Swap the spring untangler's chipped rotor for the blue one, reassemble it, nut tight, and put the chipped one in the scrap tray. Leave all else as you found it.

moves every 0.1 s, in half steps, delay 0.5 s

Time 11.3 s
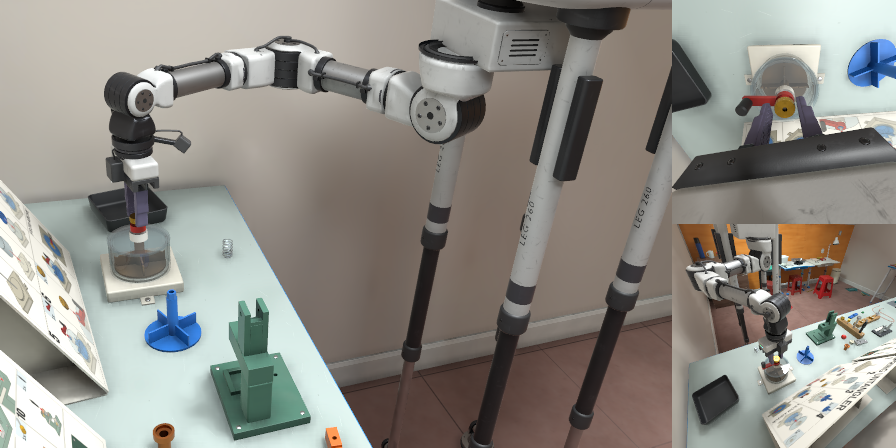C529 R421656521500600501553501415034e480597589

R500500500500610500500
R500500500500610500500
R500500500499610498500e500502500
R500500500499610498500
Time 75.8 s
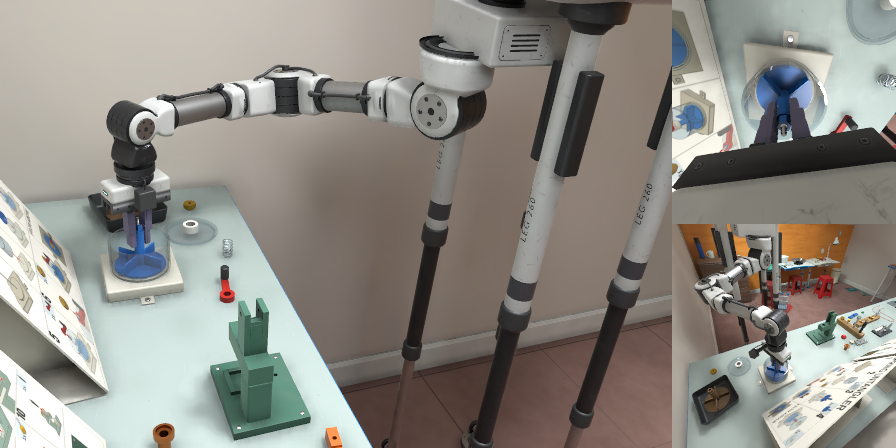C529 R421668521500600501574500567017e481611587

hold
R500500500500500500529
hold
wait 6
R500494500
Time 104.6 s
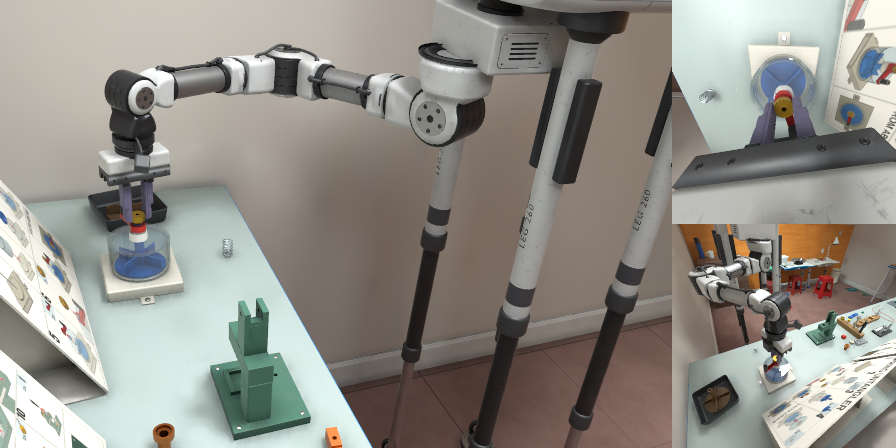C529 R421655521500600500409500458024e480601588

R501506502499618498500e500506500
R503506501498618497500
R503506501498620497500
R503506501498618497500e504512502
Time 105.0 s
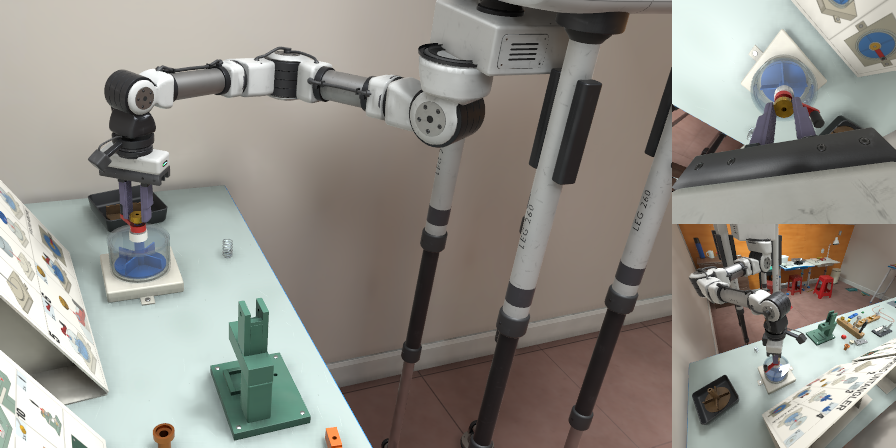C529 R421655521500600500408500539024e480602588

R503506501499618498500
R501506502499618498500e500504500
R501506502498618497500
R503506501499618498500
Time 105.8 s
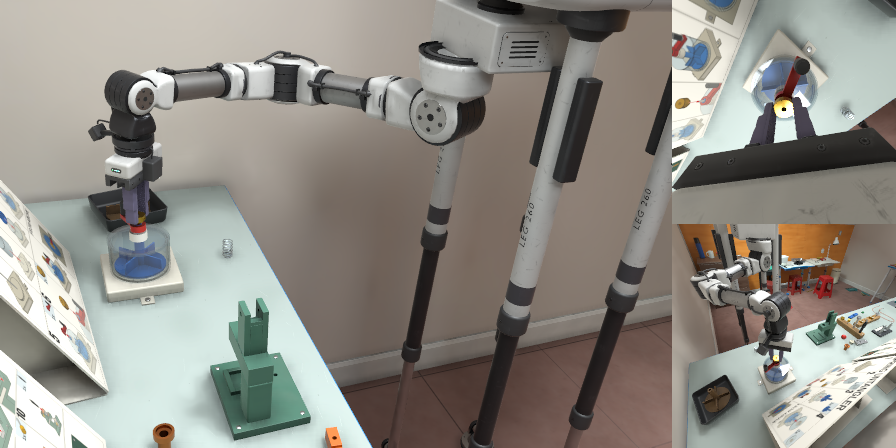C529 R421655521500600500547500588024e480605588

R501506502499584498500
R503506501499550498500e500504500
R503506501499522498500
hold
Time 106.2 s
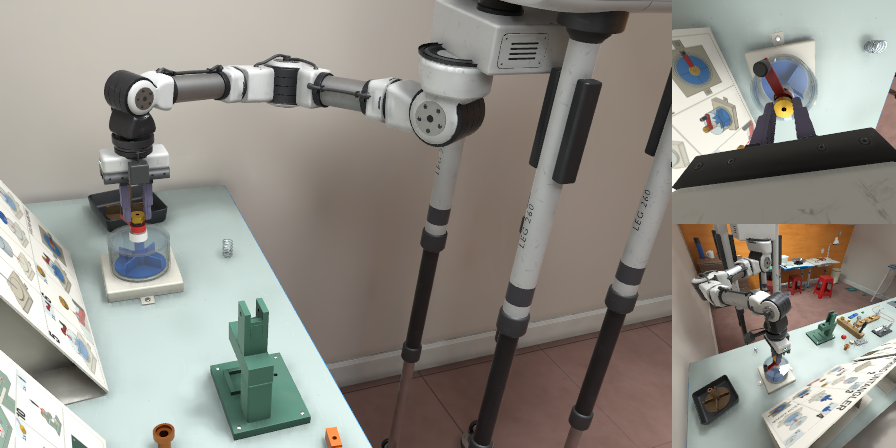C529 R421655521500600500594500534024e480607588

hold
R500500500500500500500
hold
hold
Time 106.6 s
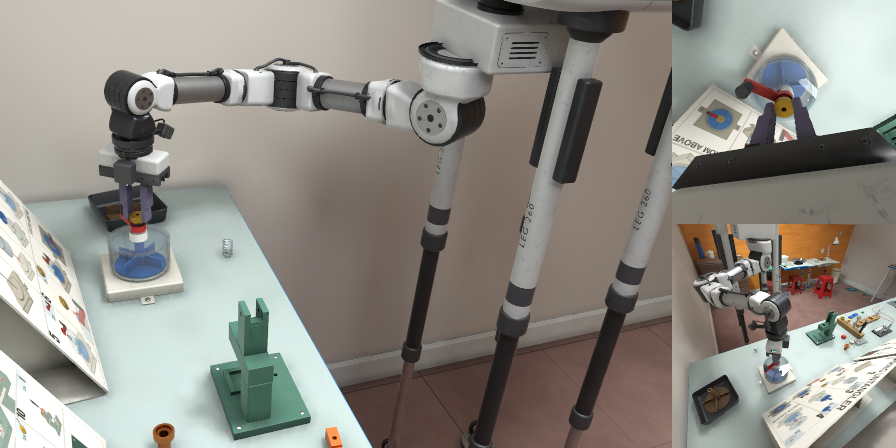C529 R421655521500600500597500474024e480608587

hold
R500500500500500500510
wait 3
R500500500500498500500
R500502500500464500500
R501504502500422500500e502498503
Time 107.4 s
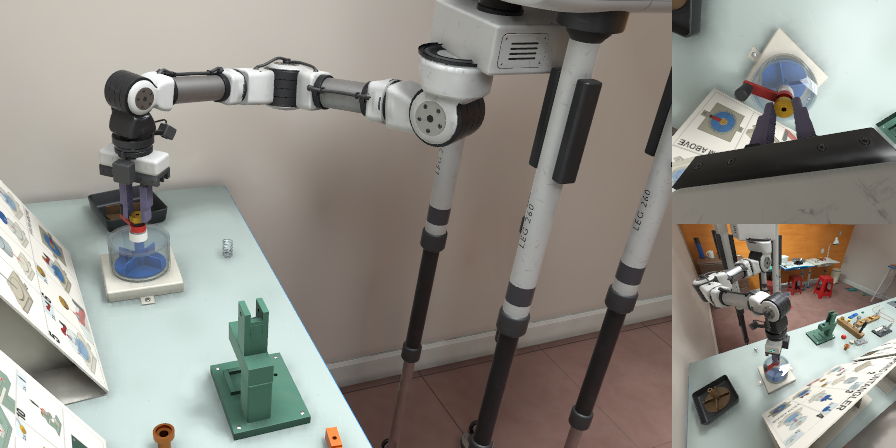C529 R421655521500600500596500473024e480608587

R501504502500398500500
R501502502500392500500e498486501
R502500499500390500500
R500500500501388502500
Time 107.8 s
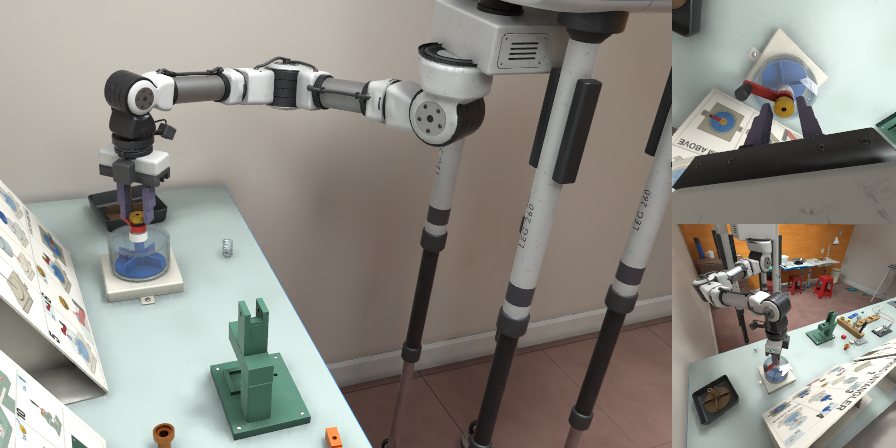C529 R421655521500600500598500482034e480608587

R500500500501388502500e501494502
R500500500501390502500
R500498500500390500500e497486499
R500500500500390500500
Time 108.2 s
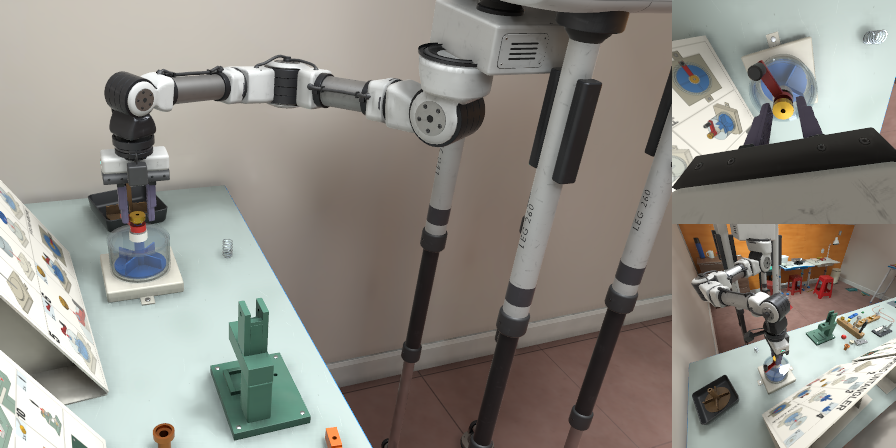C529 R421655521500600500584500554034e480606588

R500500500501390502500e501494502
R500498500501390502500
R500500500500390500500e501492502
R500502500500390500500
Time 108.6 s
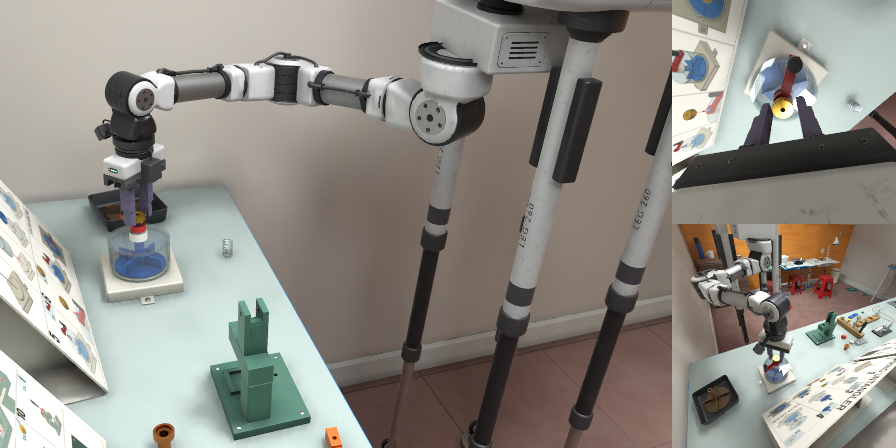C529 R421655521500600500521500598034e480605588

R499500498501390502500e501492502
R500498500501390502500
R500500500501390502500e501492502
R500502500500390500500
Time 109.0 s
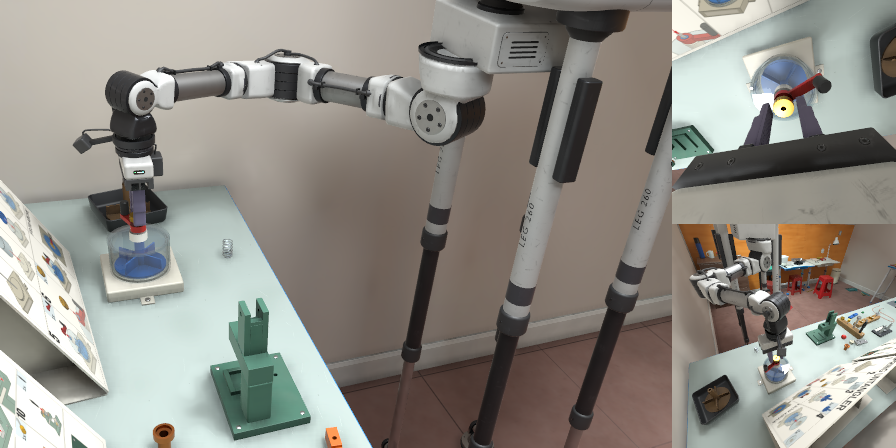C529 R421655521500600500446500584034e480604588

R500500500500388500500e501494502
R500498500501388502500
R500498500501390502500
R500500500501390502500e501496502
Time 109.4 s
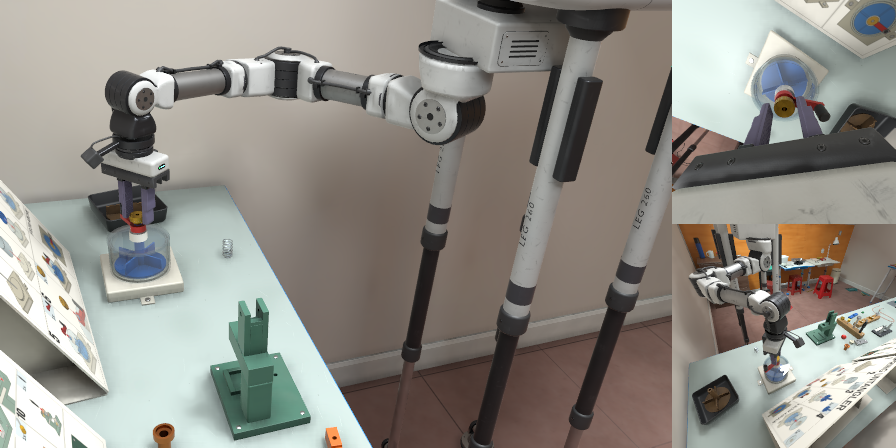C529 R421655521500600500402500522034e480602588

R500500500500390500500
R500500500500390500500e498492501
R499500498500390500500
R500500500501390502500e501496502
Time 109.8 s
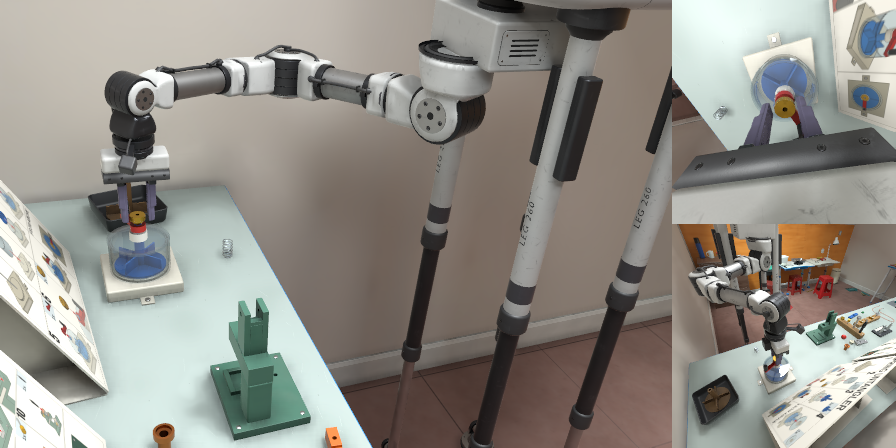C529 R421655521500600500411500454034e480602589

R500496500501390502500
R500500500501392502500e500496500
R500502500500424500500
R500500500500466500500
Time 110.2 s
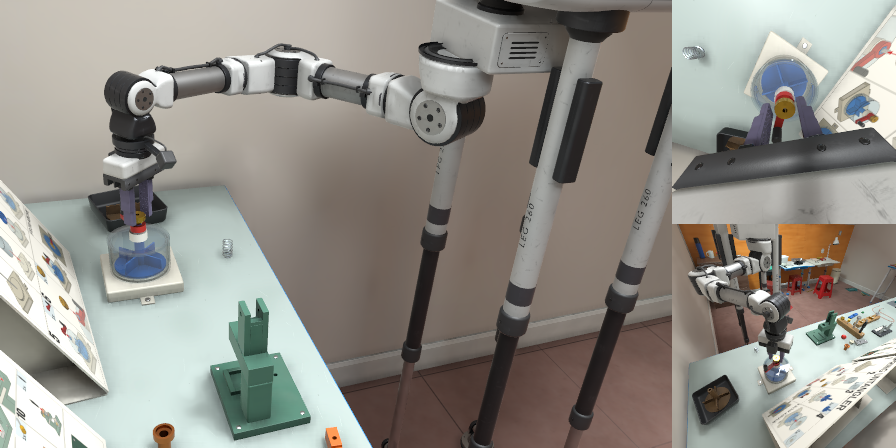C529 R421655521501600500469500405034e480601588

hold
R500500500
R500502500500500500466
hold
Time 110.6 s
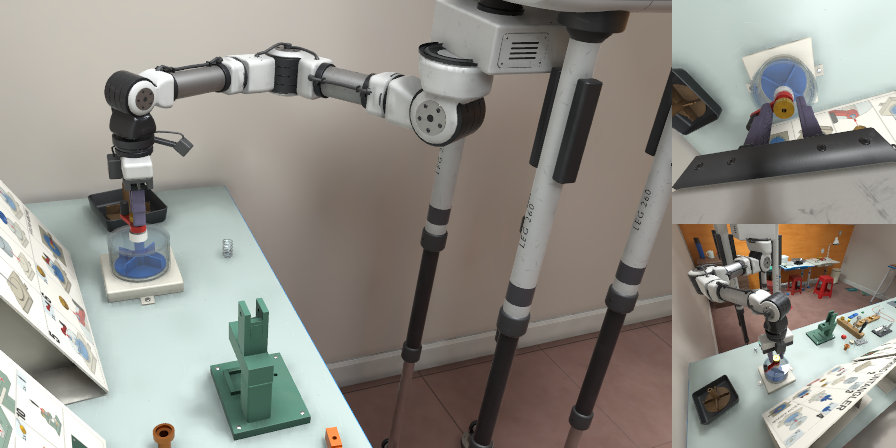C529 R421655521500600500543500410034e480600588

R500500500
hold
R500500500500504500500
R500500500500538500500e501494502
R500500500499582498500
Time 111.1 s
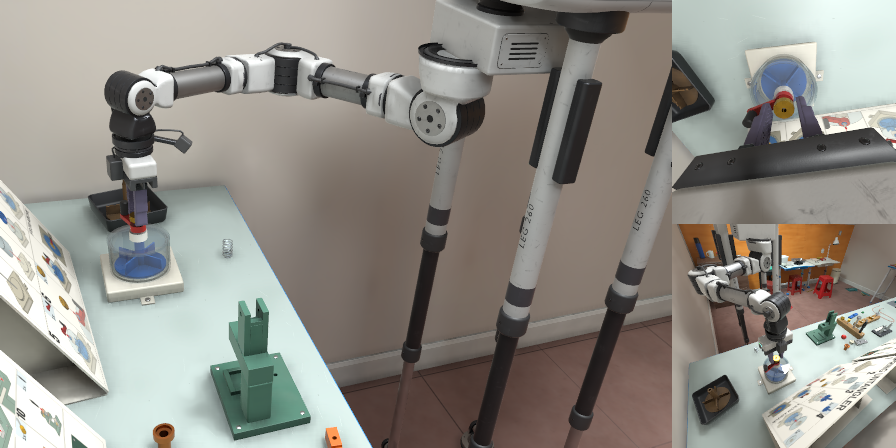C529 R421655521500600500550500413032e480600588

R500500500499610498500
R500500500499616498500e500504500
R500500500499616498500
R498500501499616498500e500498500
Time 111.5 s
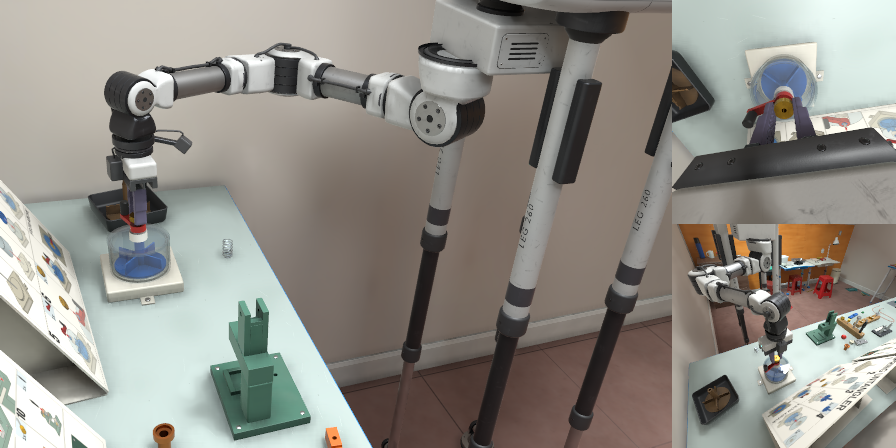C529 R421655521500600500547500412024e480600588

R498500501497618499500
R499500503497618499500
R499500503499618498500e500504500
R499500503499618498500
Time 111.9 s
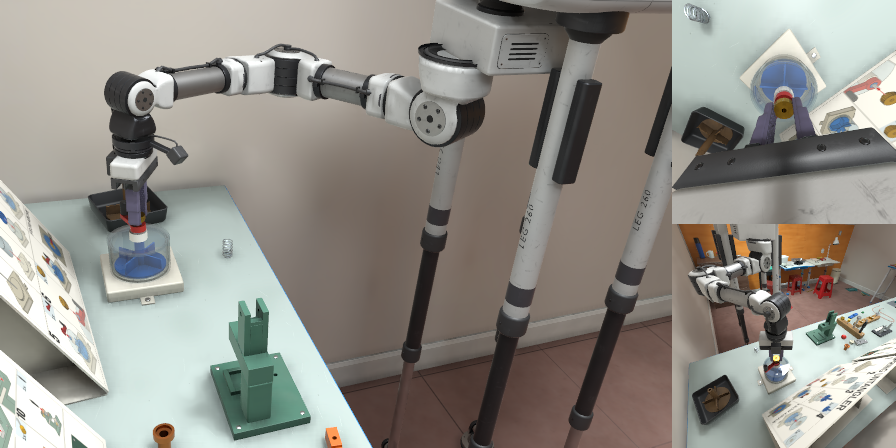C529 R421655521500600500473500404024e480601588

R499500503500616500500
R499500503499616498500e500504500
R499500503499618498500
R502500503499618498500e500502500
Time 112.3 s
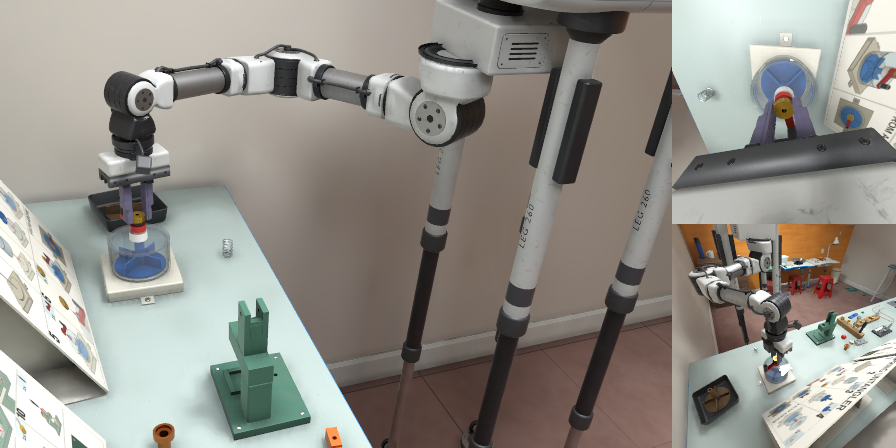C529 R421655521500600500411500455024e480602588

R502500503499618498500
R502500503499616498500e500504500
R502500503498616497500
R502500503498618497500e499506498
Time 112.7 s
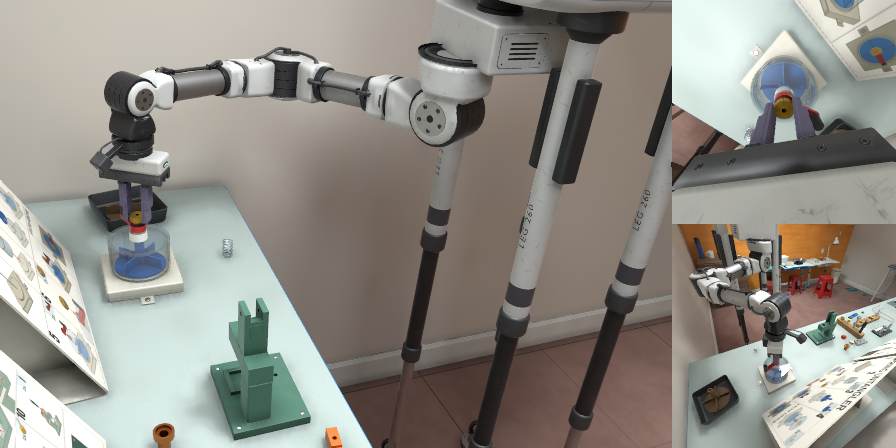C529 R421655521500600500403500525024e480603588

R501500502498618497500
R501500502499618498500e499504498
R501500502499616498500
R501500502499616498500e500506500
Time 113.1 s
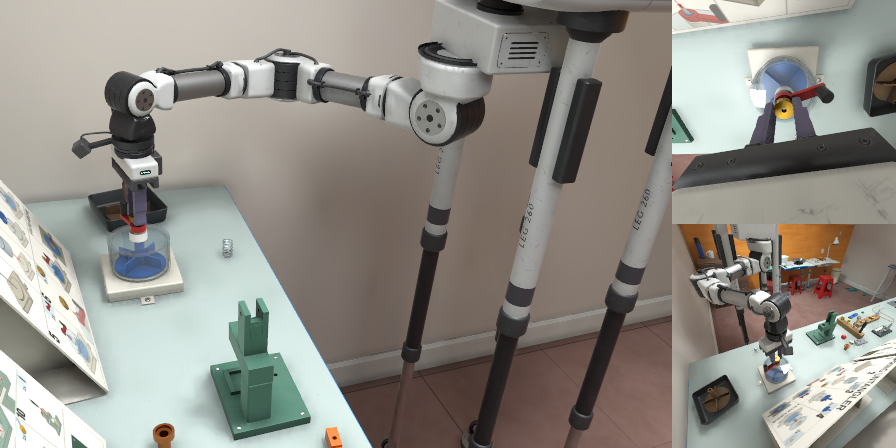C529 R420655521499600500463499593024e480604588

R501500502499616498500
R501500502497618499500e504512502
R500500500497618499500
R500500500497616499500e503510501
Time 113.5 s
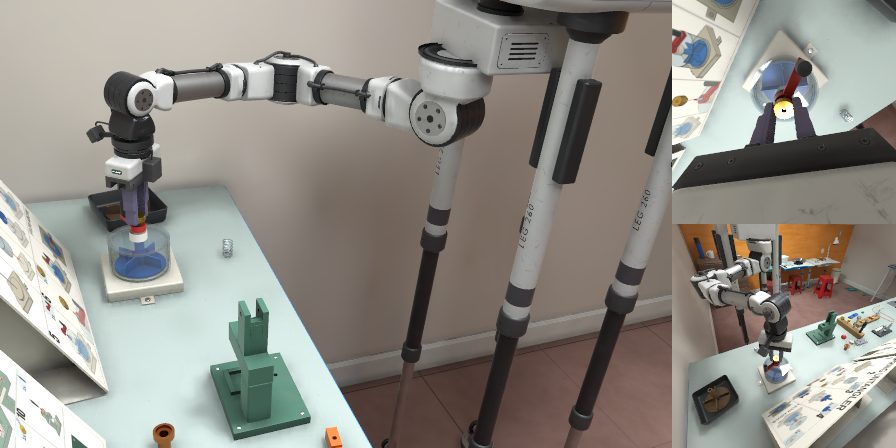C529 R420655521500600501544500590024e480605588

R500500500499588498500
R500500500499554498500
R500500500500526500500
hold
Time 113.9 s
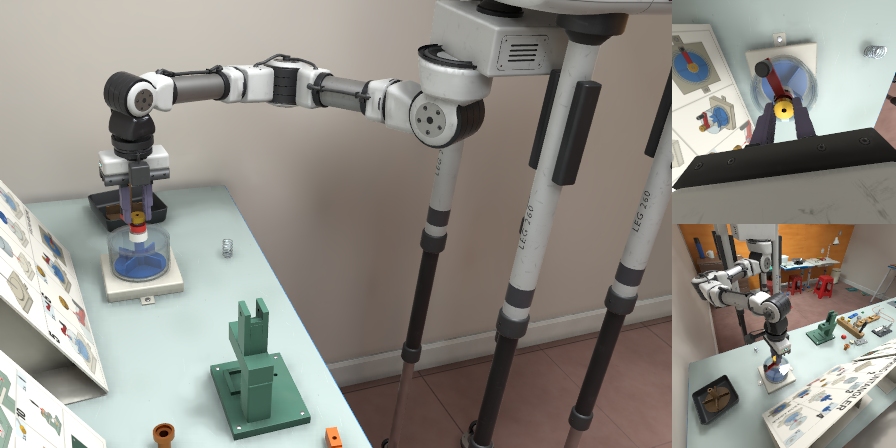C529 R421655521500600500596500528024e480607588

hold
R498500501500500500510
hold
hold
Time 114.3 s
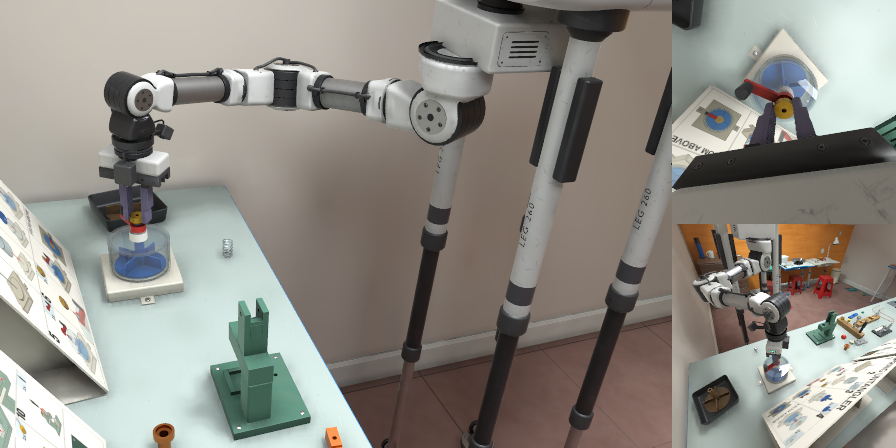C529 R421655521500600500597500477024e480608587

R500500500
R502500499500496500500
R502500499500464500500e498490501
R500500500500424500500
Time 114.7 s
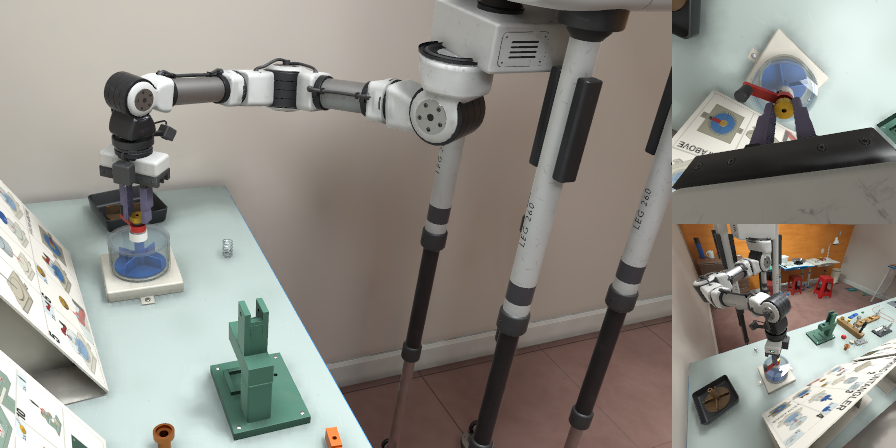C529 R421655521500600500596500473025e480608587

R500500500500398500500
R500500500498390501500e498490501
R500500500500390500500
R500498500501390502500e502490503
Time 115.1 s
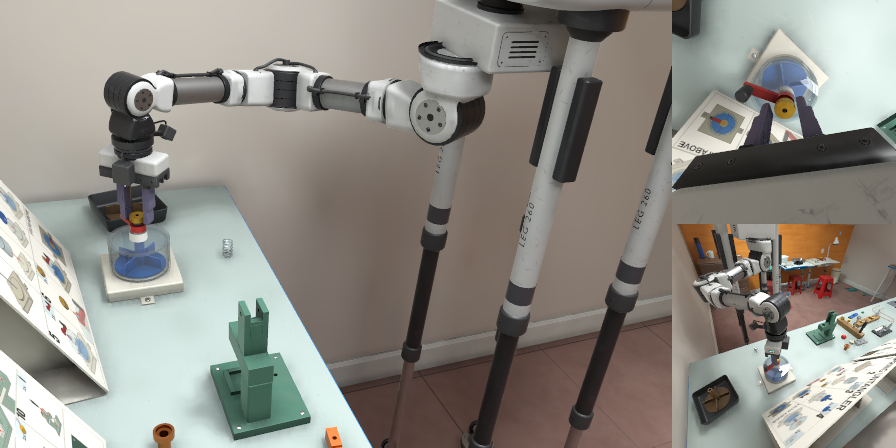C529 R421655521500600500596500473034e480608587

R500500500500390500500
R500502500500388500500e502492503
R500502500500388500500
R499498498501390502500e502490503
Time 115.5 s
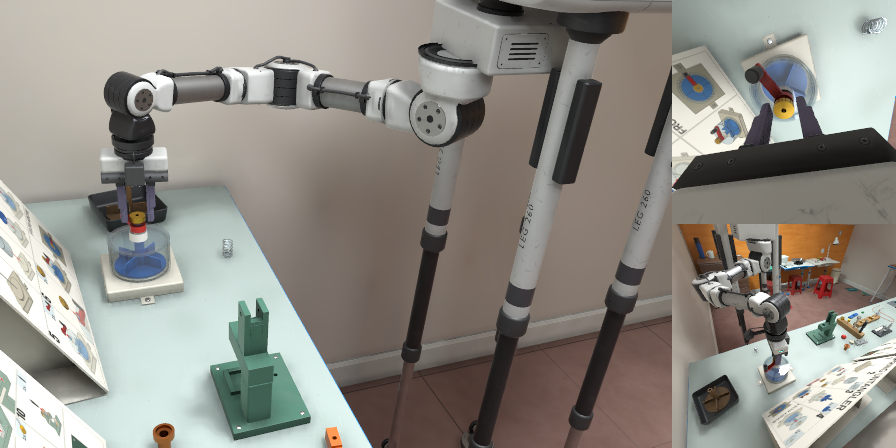C529 R421655521500600500593500536034e480607588

R500498500501390502500
R500500500501390502500e502492503
R500502500500390500500
R500500500500390500500e501494502
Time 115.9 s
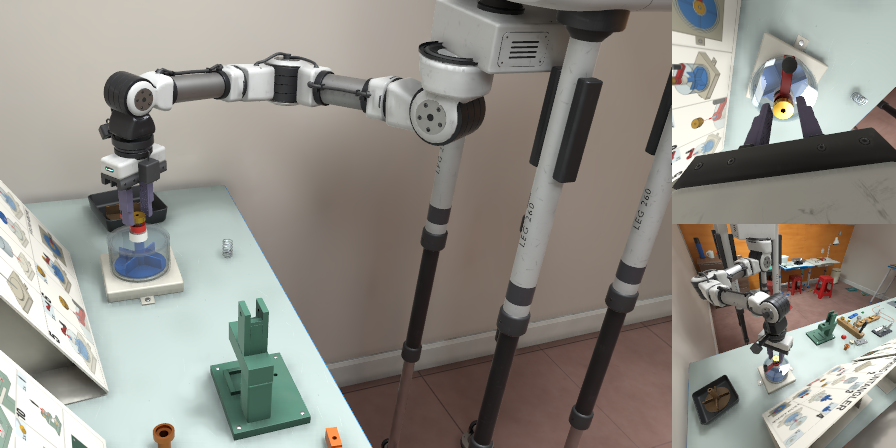C529 R421656521500600500531500595034e480605588

R500500500501390502500
R500500500501390502500e498490501
R500500500501390502500
R500498500500390500500e501496502
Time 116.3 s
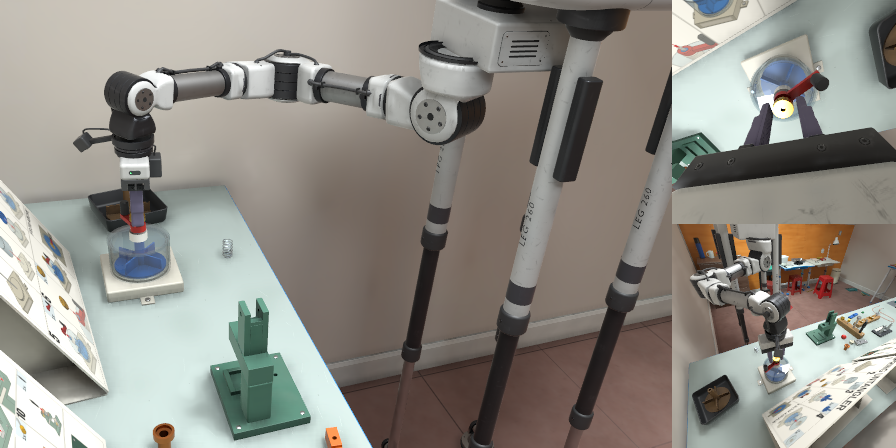C529 R421655521500600500464500593034e480604588

R500496500500388500500
R500500500501388502500e500494500
R499504498501390502500
R500500500501390502500e501494502
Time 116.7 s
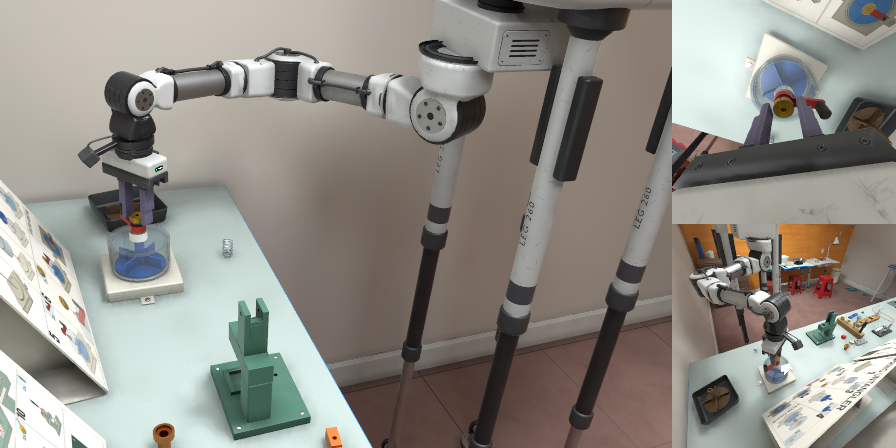C529 R421656521500600500409500541034e480603588

R500500500500390500500
R500500500500390500500e501494502
R500502500500390500500
R500500500501390502500e502494503
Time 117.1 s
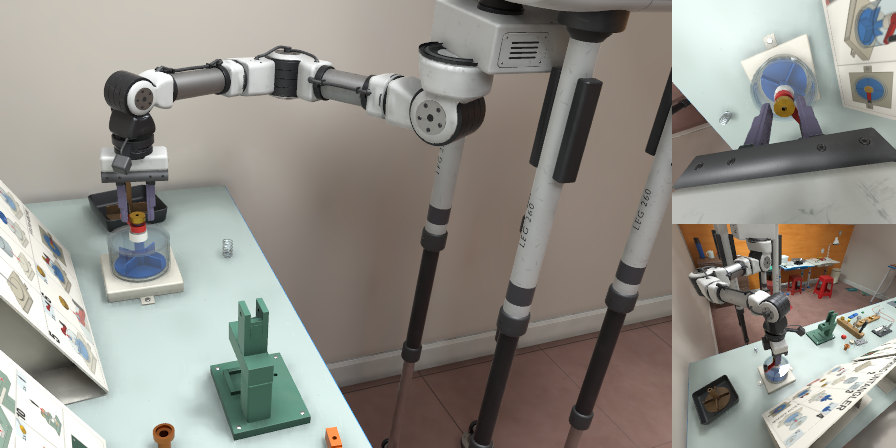C529 R421655521500600500411500455034e480602588

R500498500501390502500
R500498500501392502500e501494502
R500500500500424500500
R500500500500466500500
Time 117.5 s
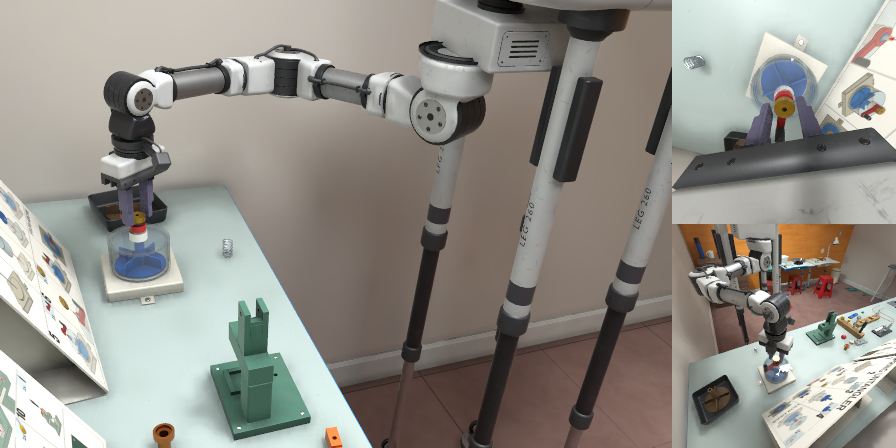C529 R421656521501600500468500405034e480601588

hold
R500500500
R500500500500502500466
hold
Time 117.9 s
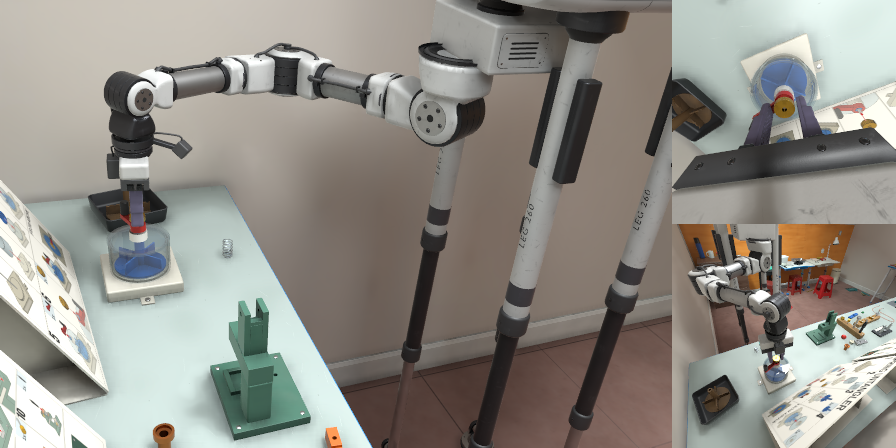C529 R421655521500600500535500406034e480600588

hold
hold
hold
hold
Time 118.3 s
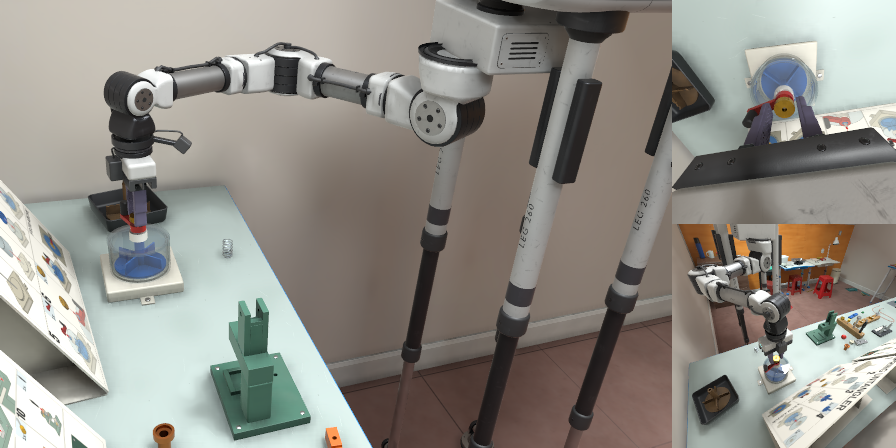C529 R421655521500600500549500413034e480600588

R498500501500502500500
R498502501500536500500
R498502501500582500500e500502500
R498502501499610498500
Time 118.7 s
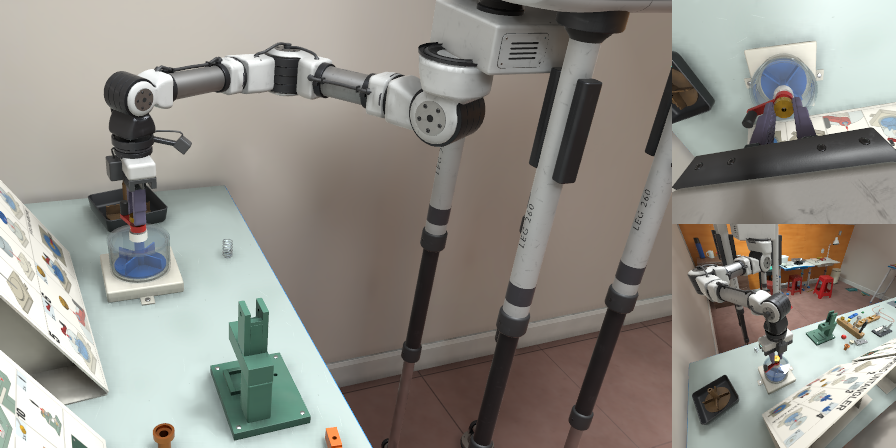C529 R421655521500600500548500412024e480600588

R500502500499616498500e501498502
R498502501499618498500
R498502501499618498500
R498502501499618498500e500502500
R498502501500618500500
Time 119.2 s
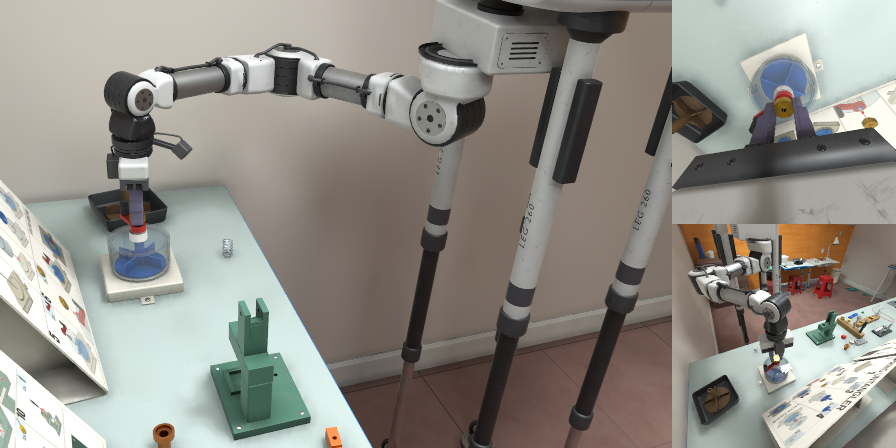C529 R421655521500600500504500400024e480601588

R498502501500618500500
R498502501499616498500e500504500
R498502501499616498500
R498502501499618498500
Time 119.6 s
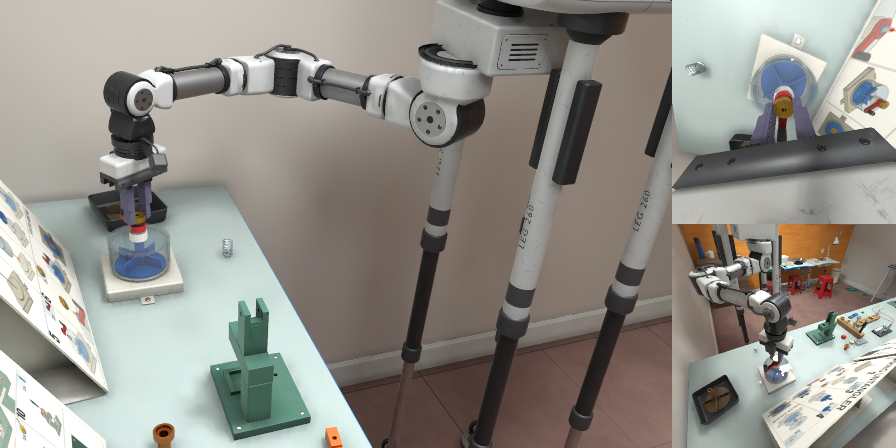C529 R421655521500600500436500423024e480601588

R498502501500618500500e500506500
R498502501499618498500
R498502501499618498500e500504500
R498502501499618498500
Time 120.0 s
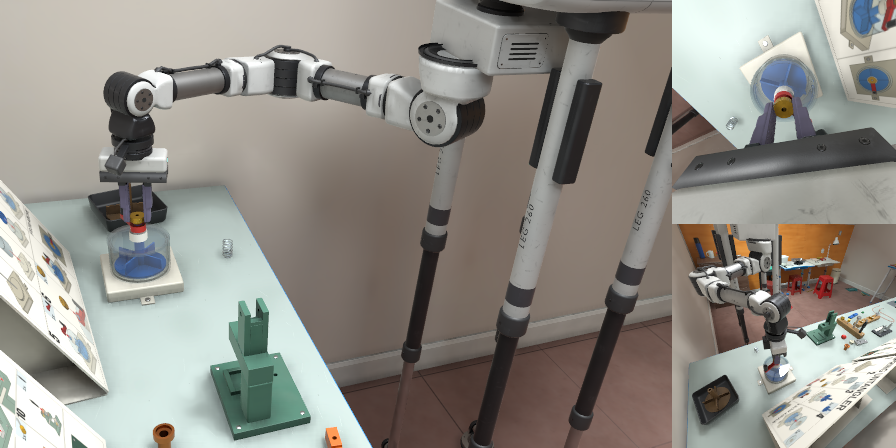C529 R421655521500600500400500495024e480602588

R498502501499616498500
R498502501499616498500e504510502
R498502501499618498500
R498502501499618498500e500502500
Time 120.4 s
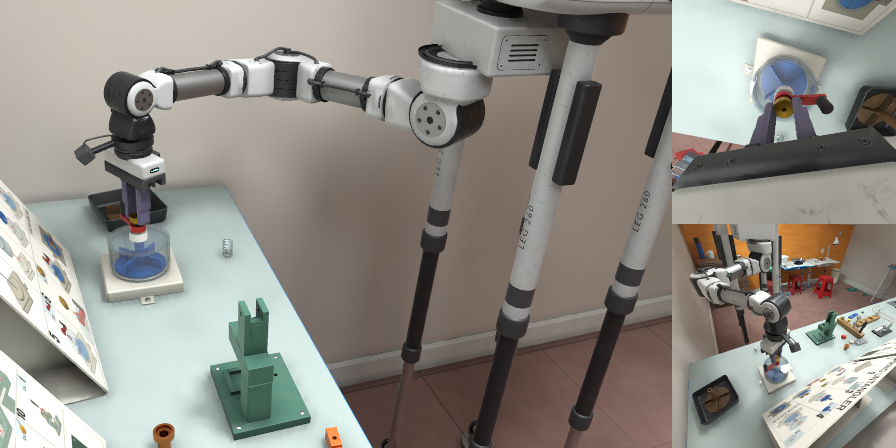C529 R421655521500600500437500577024e480603588

R499502503497618499500
R499502503498618501500
R499502503500618500500e504512502
R499502503499618498500
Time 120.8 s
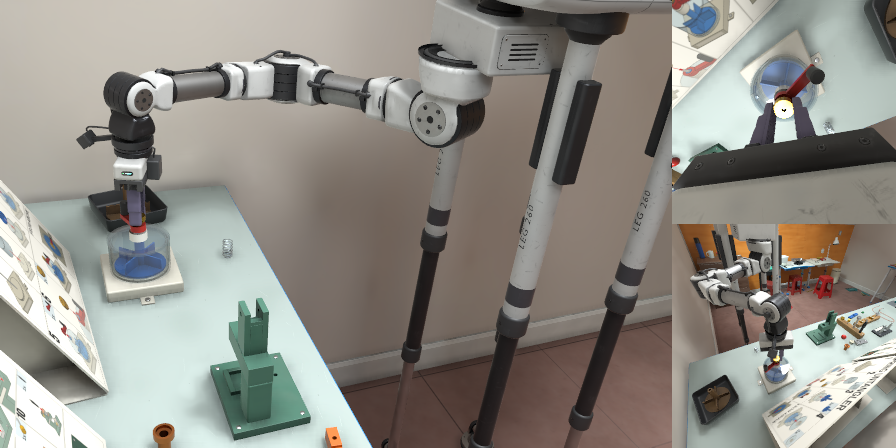C529 R421655521500600500514500599024e480604588

R499502503499618498500e499504498
R499502503499614498500
R499502503500588500500
R499502503500556500500
